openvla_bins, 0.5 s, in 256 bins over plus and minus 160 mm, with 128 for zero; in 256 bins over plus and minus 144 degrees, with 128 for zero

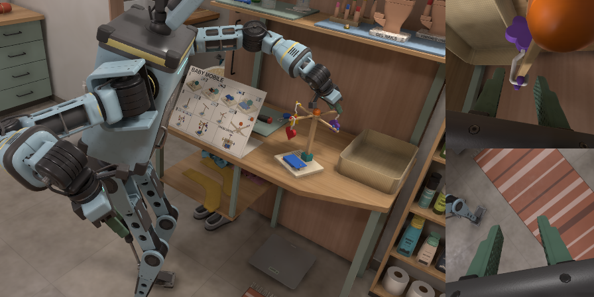R -230 169 858, 34 67 66, 45 50 -74, 42. L 463 -164 1576, 52 51 68, -46 -51 73, 36. Base. Camera 900, 8 -85 -53

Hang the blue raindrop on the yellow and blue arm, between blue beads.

128 128 128 128 128 128 98 98 108 96 132 133 121 83 128 128 128
